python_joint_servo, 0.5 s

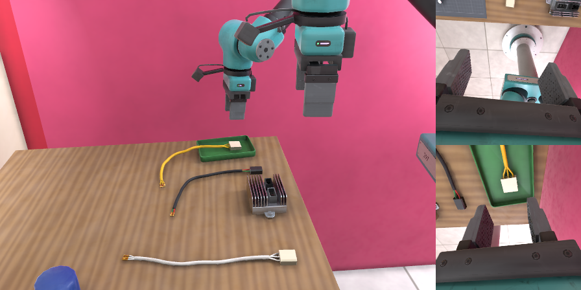R joints -15 44 94 -27 47 20, 684 -132 119, 7 2 -100, 24 -97 0, 49. L joints -11 16 101 -21 69 19, 550 291 328, 0 0 -100, 0 -100 0, 94. Camera 640 866 548, 8 -88 -47, -100 -7 -3
right.servo_j([-0.263, 0.762, 1.641, -0.479, 0.813, 0.354])
right.gripper.move(0.049)
left.servo_j([-0.191, 0.273, 1.755, -0.368, 1.207, 0.339])
left.gripper.move(0.094)

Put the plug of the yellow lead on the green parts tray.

right.servo_j([-0.265, 0.756, 1.644, -0.477, 0.817, 0.353])
